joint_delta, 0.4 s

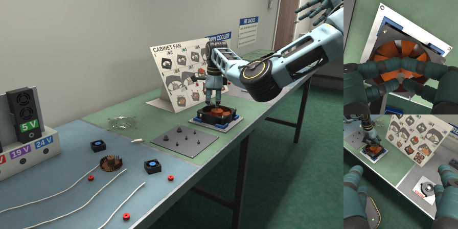R joints 49 75 -24 135 97 -62 89, 433 -146 387, 50 63 -60, 82 -57 9, 112, tips 19 -66 131, 19 66 131, -19 66 131, -19 -66 131. L joints 37 38 -36 85 -131 99 -20, 514 284 62, 0 0 -100, 71 -70 0, 0, tips 19 7 108, 19 -6 108, -19 -10 110, -19 10 110. Torso joints 781. Base. Camera -218 1015 462, 74 -54 -39, -59 -81 0

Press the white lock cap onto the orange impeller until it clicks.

L495502500502499495500500t500497498i500504496m500508494r500492494 B500500500
